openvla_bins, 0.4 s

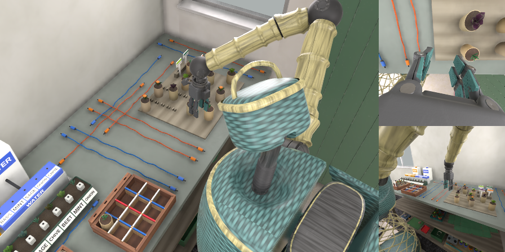R 41 -75 1559, -1 68 73, 73 -50 47, 49. Base. Camera 2060, 1 -67 -75

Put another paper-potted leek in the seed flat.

161 93 159 129 131 131 112 128 128 128
